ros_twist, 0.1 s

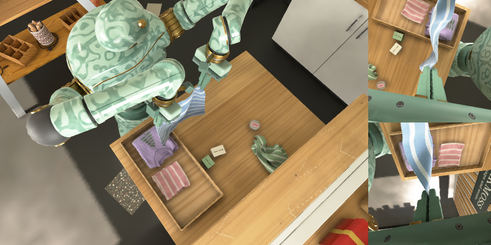R 415 -96 359, 0 -31 -95, 100 0 0, 2. L 421 104 360, 0 -35 -94, -100 0 0, 2. Base. Camera 649 -203 1011, -25 24 -94, 71 71 -1

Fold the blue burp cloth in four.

right_twist: {linear: {x: 0.000, y: 0.000, z: 0.000}, angular: {x: 0.00, y: 0.00, z: 0.00}}
right_gripper: {position: 0.001}
left_twist: {linear: {x: 0.000, y: 0.000, z: 0.000}, angular: {x: 0.00, y: 0.00, z: 0.00}}
left_gripper: {position: 0.004}
cmd_vel: {linear: {x: -0.012, y: 0.046}, angular: {z: -0.02}}
